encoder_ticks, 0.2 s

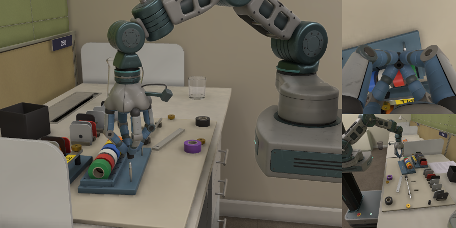R joints 81 -120 49 70 0 61 0, 469 141 116, 0 0 -100, 78 62 0, 10, tips 0 -15 156, 14 0 156, 0 14 157, -15 0 156. Torso joints 575. Base. Camera 138 1038 480, 24 -93 -29, -97 -24 -1
2974,685,2602,2843,2047,2743,2047,10,0,-15,156,14,0,156,0,14,157,-15,0,156,575,0,0,2048

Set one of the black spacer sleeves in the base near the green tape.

2958,685,2605,2837,2043,2746,2066,0,0,-10,154,4,-1,151,0,3,152,-7,-1,152,575,0,0,2048
